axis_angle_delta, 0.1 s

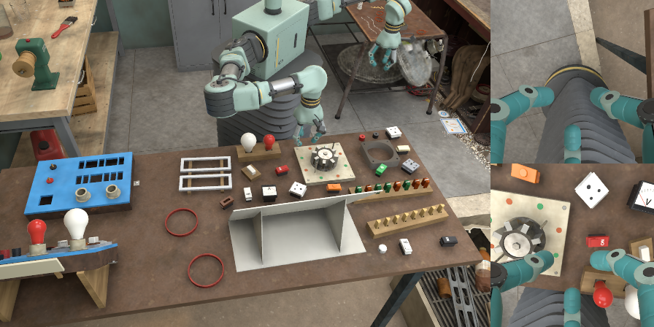R 382 -295 1000, 1 0 -100, -89 -45 -1, 42, tips 0 -29 147, 25 14 147, -25 14 147. L 384 287 1006, 1 1 -100, 89 -45 1, 42, tips 0 29 147, 25 -14 146, -25 -14 147. Base. Camera 827 -1171 1903, -43 53 -73, 78 63 1

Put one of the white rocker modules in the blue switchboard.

right position: 0.5 0.3 -0.1; rotation: -0.68 0.71 0.19 0.4; gripper: 4.2; thumb: 0.0 0.0 0.0; index: 0.0 0.0 0.0; middle: 0.0 0.0 0.0
left position: 0.5 0.3 -0.3; rotation: -0.31 0.87 0.37 0.3; gripper: 4.2; thumb: 0.0 0.0 0.0; index: 0.0 0.0 0.0; middle: 0.0 0.0 0.0
base: 2.6 1.0 4.5
